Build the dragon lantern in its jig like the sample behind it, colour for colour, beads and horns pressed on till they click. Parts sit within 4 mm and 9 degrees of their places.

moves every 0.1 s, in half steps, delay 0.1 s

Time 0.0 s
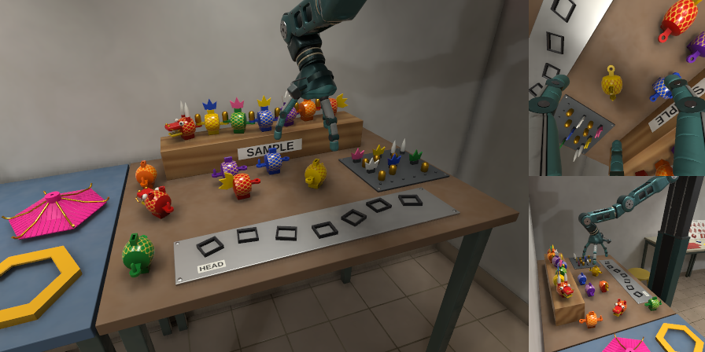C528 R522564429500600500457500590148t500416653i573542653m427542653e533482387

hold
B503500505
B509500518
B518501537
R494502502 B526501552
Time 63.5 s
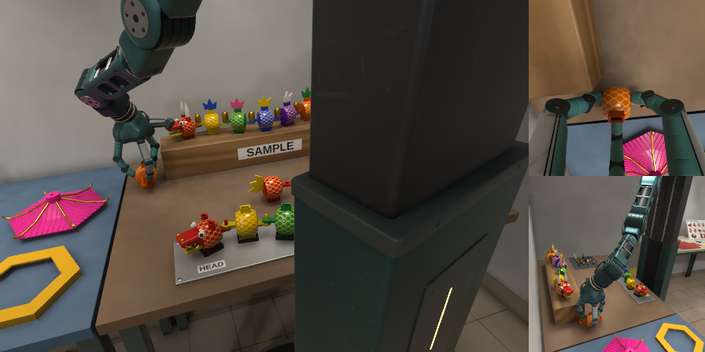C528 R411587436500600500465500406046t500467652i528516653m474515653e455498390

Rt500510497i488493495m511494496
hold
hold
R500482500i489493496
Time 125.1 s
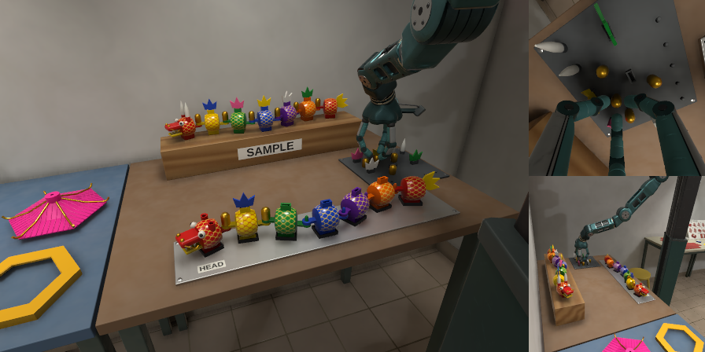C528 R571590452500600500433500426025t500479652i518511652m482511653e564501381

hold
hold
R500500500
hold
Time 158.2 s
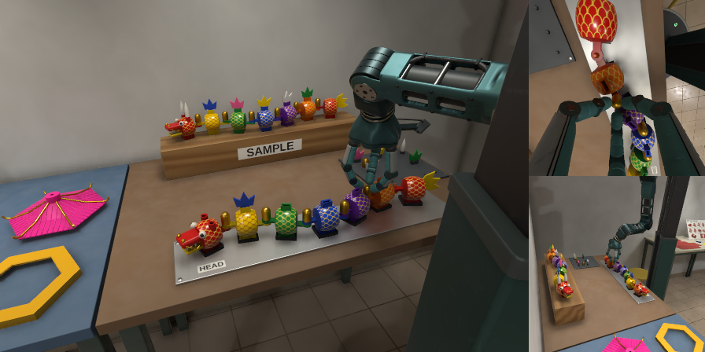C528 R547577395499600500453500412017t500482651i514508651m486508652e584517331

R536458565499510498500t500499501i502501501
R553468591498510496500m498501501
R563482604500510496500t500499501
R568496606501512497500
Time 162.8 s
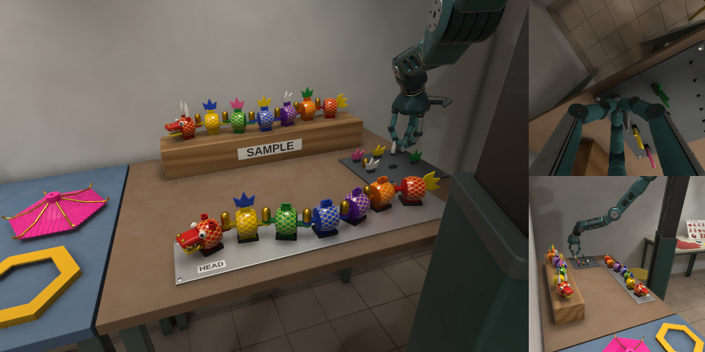C528 R596589468500600499433499426003t500491652i510506652m492505652e578503396

R498458496499502498500
R493448479498502496500
R482448458498500494500
R452454437497498493500
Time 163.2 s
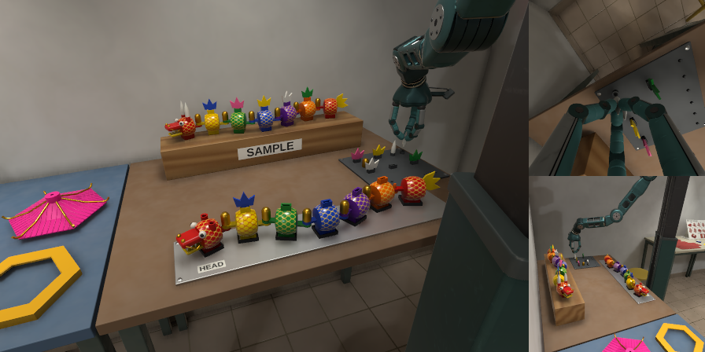C528 R596582466501600499432500426003t500491652i510506652m492505652e576506390

R421464429496498495500
R400476427497498497500
R390482429
R388488429496498500500
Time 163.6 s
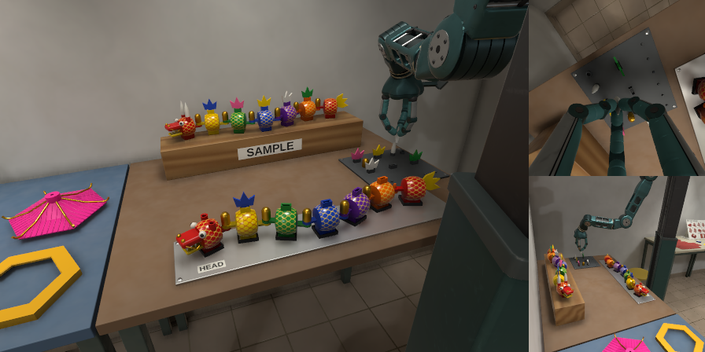C528 R581573452505600498434502425003t500491652i510506652m492505652e570514374

R387492430
R385492431498496501500
R386494433498496501500
R386494433
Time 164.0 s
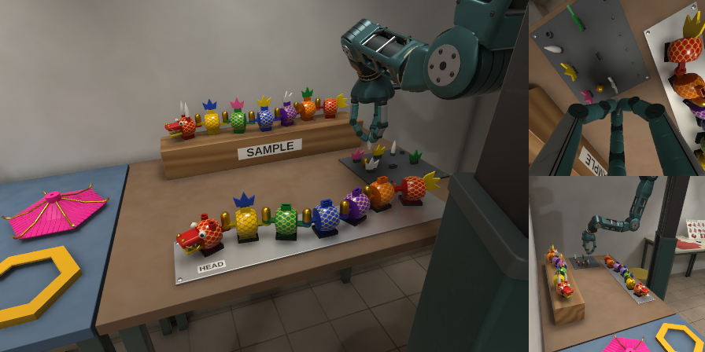C528 R557571437505600497435501424003t500491652i510506652m492505652e565517363

R386494433498498501500
R387494432499496503500
R385494431499496503500
R385494431499496503500
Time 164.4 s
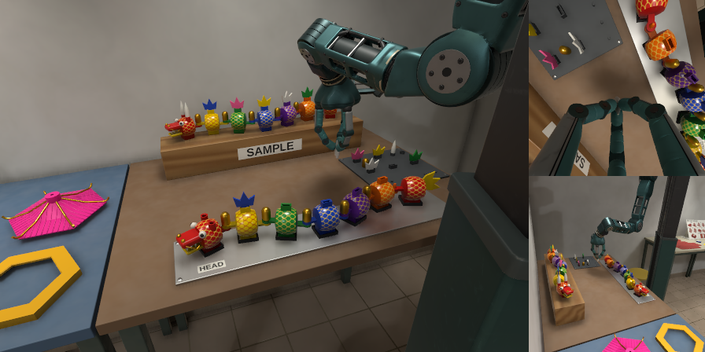C528 R533569422505600497437501423003t500491652i510506652m492505652e560517359

R387492430499496503500
R386492428499496503500
R386494428499496503500
R385494426500496504500
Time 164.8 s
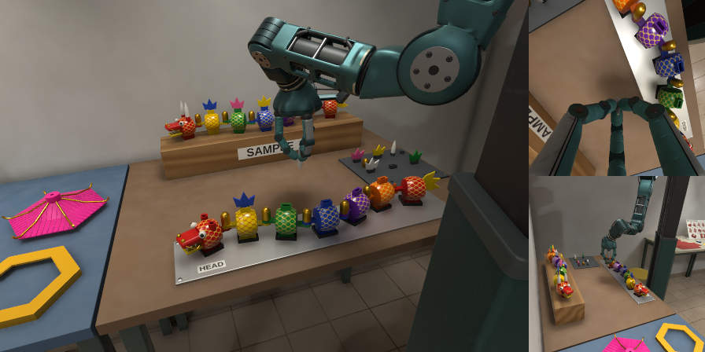C528 R509568407504600497439500421003t500491652i510506652m492505652e551516359

R389494425502496504500
R391496424
R392498423501496502500
R398502421502496504500
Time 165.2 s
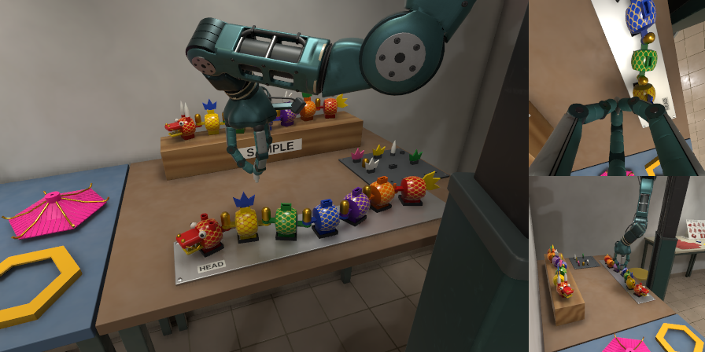C528 R485567391503600499441501419003t500491652i510506652m492505652e536511357

R409510421500496504500
R433512437500496504500
R456512456
R480508478501498502500m525486481
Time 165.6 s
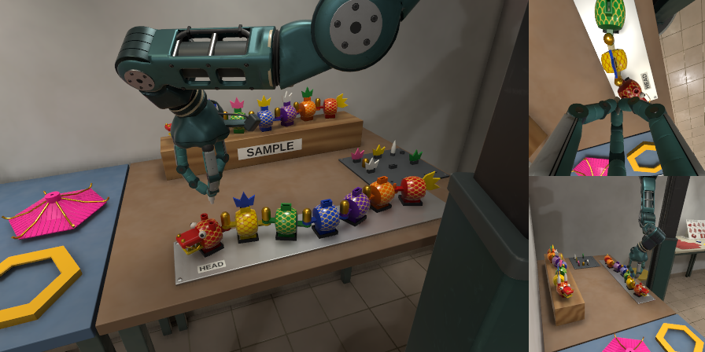C528 R466568375501600500444500417003t500491652i510506652m492505652e521502352

R493502494
hold
hold
hold
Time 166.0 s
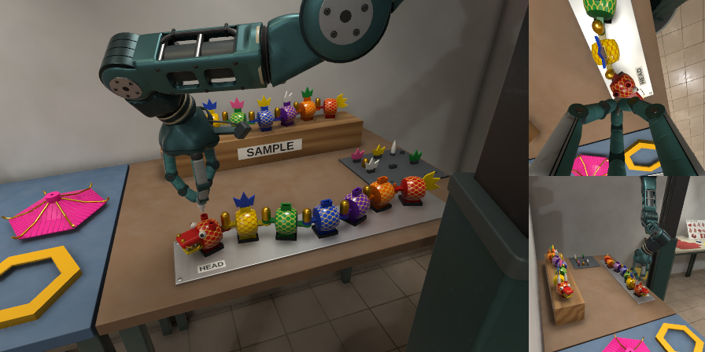C528 R463569372501600500444500417003t500491652i510506652m492505652e518500351

hold
hold
R503504503496500500500t500524483i469482472m531483473
R504510505491500499500t500526482i467481470m532482471
R502516504m533482471
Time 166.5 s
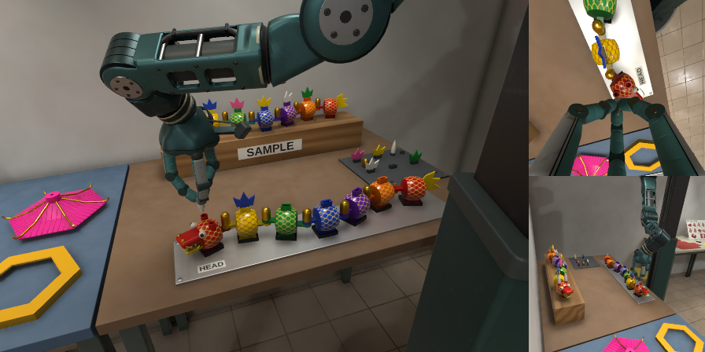C528 R463570373501600499444499417003t500491652i510506652m492505652e518500351

R499518503m533482471
R500518500
R500518500
R500516500
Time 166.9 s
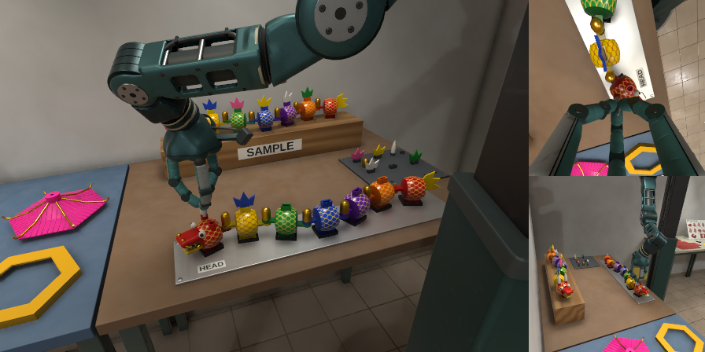C528 R464573373501600496444497417003t500491651i509505652m492505652e517499353

R502520499
R504526498
R504528498
R506528498i468481472m533481470
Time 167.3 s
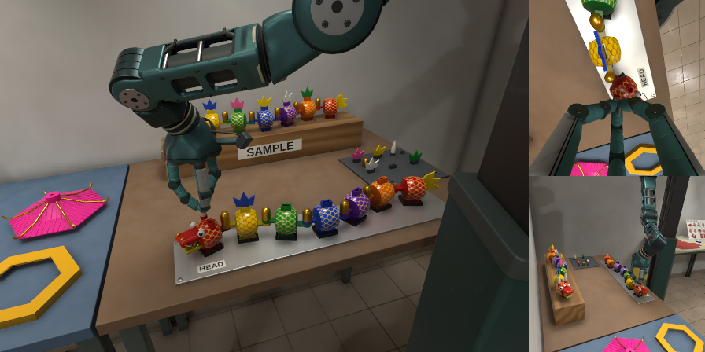C528 R463575374500600497444497417003t500491651i510505651m492505652e515498353

R507526495
R507516495
R507504495
R505496496
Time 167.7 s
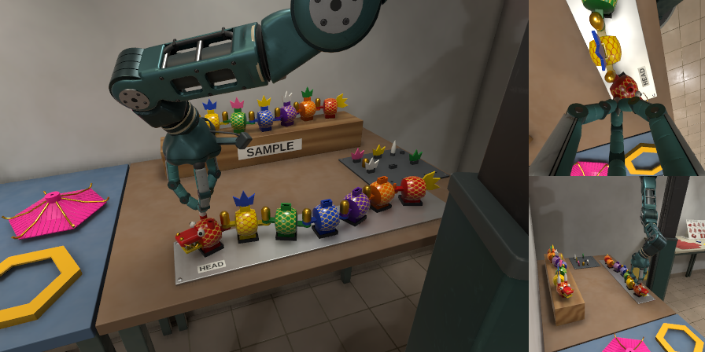C528 R463575374500600497444497417003t500491651i510506651m492505652e515498353

R504490498
R504490498
hold
hold
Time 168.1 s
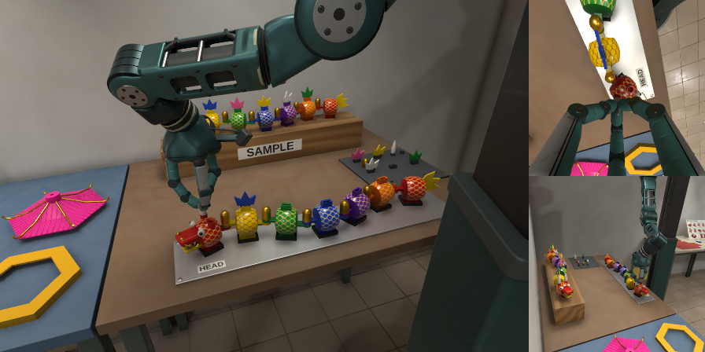C528 R464573373501600496444497417002t500491651i510506651m492505652e517500352

hold
hold
hold
hold
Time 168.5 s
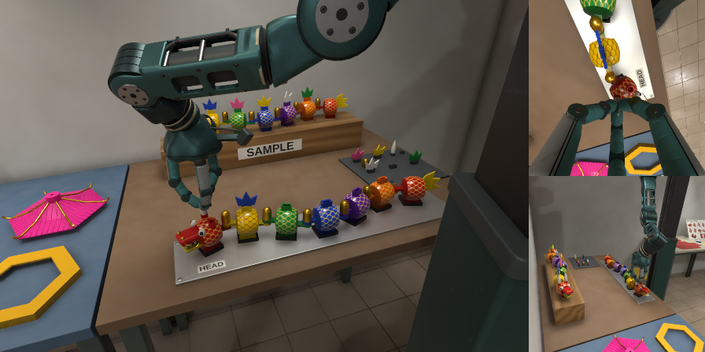C528 R464573373501600496444497417002t500491651i510506651m492505652e517500352

R500502500t500520487i474485480m526485479
R500506500t500507496i490494494m510494494
Rt500499500i501500500m499500500
Rt500499500
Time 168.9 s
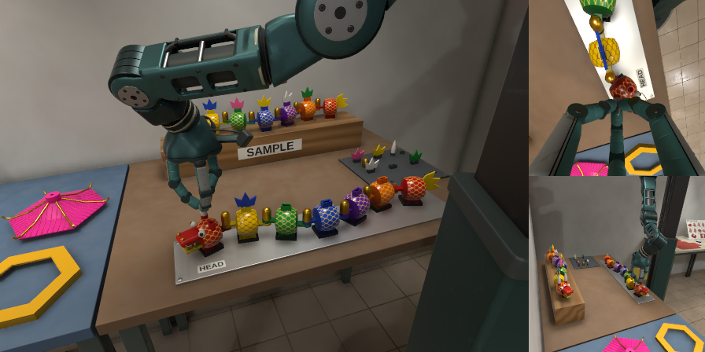C528 R464574373501600496444497417004t500490651i510506652m491505652e517499352

Rt500499500i501501500m499501500
Rt500498499i501501499m499501499
Rt500495500i504502500m495503500
Rt500494500i504503500m495503500
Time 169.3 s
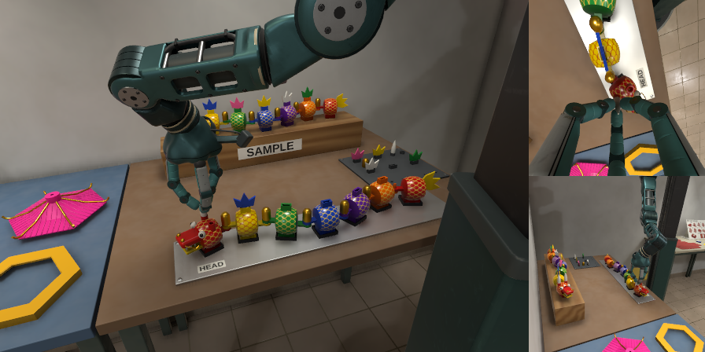C528 R464574373501600496444497417009t500488651i512507652m489506652e517499353

Rt500496501i503502501
R500498500t500496501i502501501m497502501
R501482502m498501500
R502464504
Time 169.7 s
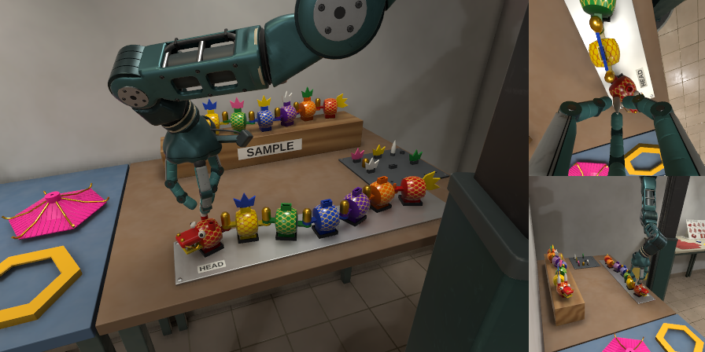C528 R464573373501600496444497417020t500482652i516509653m484509652e517499352

R509458511
R518464523500502500500
R543476547500504500500
R567486568499504498500
